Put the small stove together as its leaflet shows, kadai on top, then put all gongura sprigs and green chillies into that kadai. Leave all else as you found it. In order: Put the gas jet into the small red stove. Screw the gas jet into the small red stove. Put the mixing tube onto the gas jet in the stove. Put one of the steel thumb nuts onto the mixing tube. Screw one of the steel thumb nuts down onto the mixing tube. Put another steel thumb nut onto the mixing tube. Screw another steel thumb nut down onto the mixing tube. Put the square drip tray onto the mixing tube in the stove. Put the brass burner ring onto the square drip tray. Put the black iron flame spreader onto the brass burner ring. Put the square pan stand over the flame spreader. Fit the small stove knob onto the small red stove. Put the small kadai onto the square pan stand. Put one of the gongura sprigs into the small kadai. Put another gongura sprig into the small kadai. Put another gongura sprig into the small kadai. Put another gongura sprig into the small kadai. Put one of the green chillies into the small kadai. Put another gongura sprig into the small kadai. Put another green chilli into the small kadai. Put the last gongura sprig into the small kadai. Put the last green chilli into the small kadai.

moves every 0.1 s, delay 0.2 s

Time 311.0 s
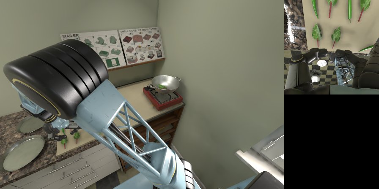C539 R383657342508600505582490556020t500477658i530624657m500521661r470624657e462527294

R492506495
hold
hold
R502510501499503501500
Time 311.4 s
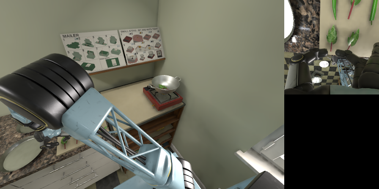C539 R371665334506600504582492556020t500477658i530624657m500521661r470624657e455532293

R504518501499505500500
R504520501500504500500
R502516500500502500500
R501513500
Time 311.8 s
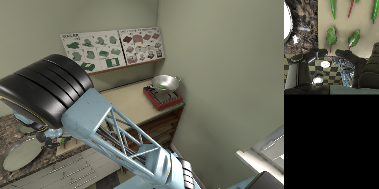C539 R372669334506600503584493553020t500477658i530624657m500521661r470624657e454533294

R500512501
R500507500
hold
R501501500t500501501m500497499
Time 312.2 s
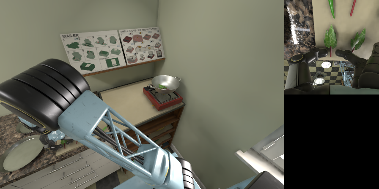C539 R372675334506600503585493552020t500477658i530624657m500521661r470624657e451535294

Rt500504501m500494500
hold
Rt500504501m500495500
Rt500503500m500494499
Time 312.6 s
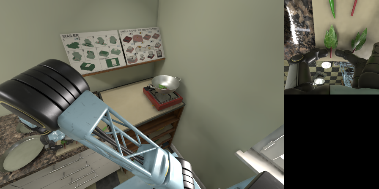C539 R372675334506600503585494552017t500478657i530624657m500518660r470624657e451535294

Rt500503500m500494499
Rt500504500m500495500
R501501501m500495500
Rt500504500
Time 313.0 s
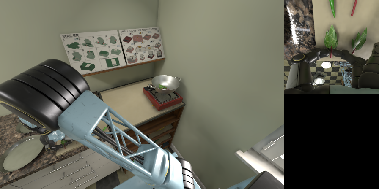C539 R372675334506600503585494552008t500481658i530624657m500512660r470624657e451535294

Rt500504500
Rt500504500
R501498500t500504500
R501494500t500501499i500499501m500496498r500499501
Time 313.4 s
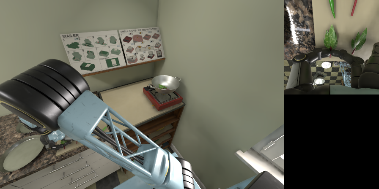C539 R372675334506600503585494552000t500485657i530624657m500507660r470624657e451535294

R500489500t500501499i500495505m500494497r500494505
R500485501t500502498i500493506m500493496r500493506
R500483501t500504498i500492506m500493496r500492506
R500483500i500494505m500493496r500492506
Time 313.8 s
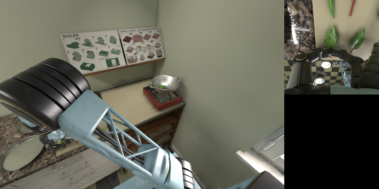C539 R372673334506600503585493552000t500486658i530623658m500506660r470623658e452534294

R500489500i500492506m500492496r500492506
R501496500t500505497i500492505m500491495r500492505
Rt500506497i500496503m500490494r500492505
Ri500495503m500489494r500492505
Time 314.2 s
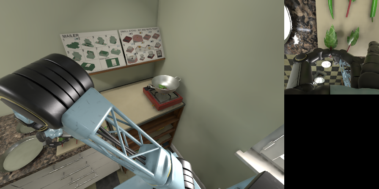C539 R372666334506600503585494552000t500486658i530614666m500506660r470613666e455532293

R502498501t500507496i500494503m500489493r500492505
R508492506i500496503m500488493r500493504
R518483512501500499500i500494503
R531474520502500498500i500496502r500497501
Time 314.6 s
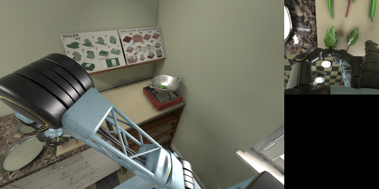C539 R373666334506600503585493552000t500486658i530608670m500506660r470604672e455531293

R540469525502500497500i500499500r500497501
R548469530502500496500i500497501r500497501
R551470533502500495500
R553473534502500495500i500495502r500498501
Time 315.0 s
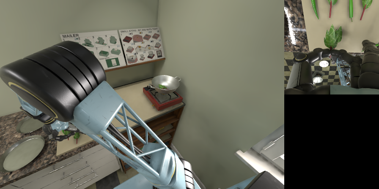C539 R384657342508600505585490552000t500486658i530601674m500506660r470597675e465525294

R553475534503500495500i500495502
R555477535503501495500
R555477535503500494500
R555478535503500494500
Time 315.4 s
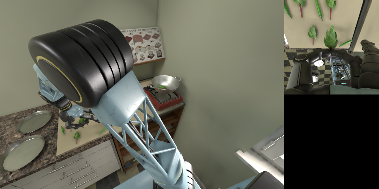C539 R406646356513599508584484551000t500486658i530596675m500506660r470595676e478518295

R554478535503500494500
R554478535503500495500
R554478535503500495500
R555478535503500495500
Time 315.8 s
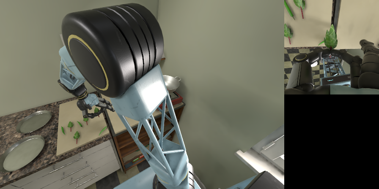C539 R429636371520597512583477550000t500486658i530595676m500506660r470595676e490513296

R555478535503500494500
R554478535503500494500
R554478535503500495500
R555478536503500495500
